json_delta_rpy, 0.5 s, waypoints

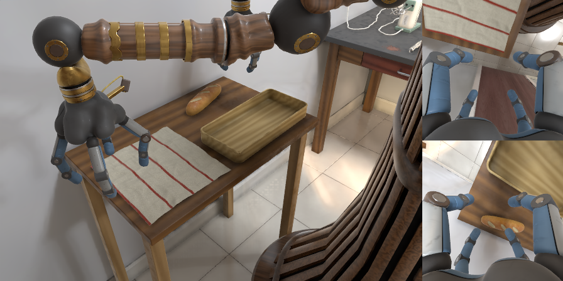R 469 -331 150, 0 1 -100, 63 78 0, 105, tips 0 -66 178, 58 0 178, 0 58 178, -58 0 178. L 552 317 180, -8 -3 -100, -81 -59 8, 122, tips 0 72 179, 70 0 179, 0 -70 179, -70 0 179. Base. Camera 124 756 679, 31 -73 -61, -93 -37 -4

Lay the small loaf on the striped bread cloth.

{"right": {"position": {"x": 86.2, "y": 71.5, "z": -47.9}, "rotation": {"roll": -0.2, "pitch": 0.0, "yaw": -15.4}, "grip": 0.59, "thumb": {"thumb_x": 0.0, "thumb_y": -0.9, "thumb_z": 1.0}, "index": {"index_x": 8.7, "index_y": 0.0, "index_z": 1.3}, "middle": {"middle_x": 0.0, "middle_y": 8.7, "middle_z": 1.3}, "ring": {"ring_x": -8.7, "ring_y": 0.0, "ring_z": 1.3}}, "left": {"position": {"x": -42.9, "y": 23.1, "z": -58.3}, "rotation": {"roll": -2.8, "pitch": 0.7, "yaw": -28.5}, "thumb": {"thumb_x": 0.0, "thumb_y": -1.0, "thumb_z": 0.0}, "index": {"index_x": 0.8, "index_y": 0.0, "index_z": 0.0}, "middle": {"middle_x": 0.0, "middle_y": -0.8, "middle_z": 0.0}, "ring": {"ring_x": -0.8, "ring_y": 0.0, "ring_z": 0.0}}, "base": {"forward": 0.1, "left": 0.0, "turn_left": 0.0}}
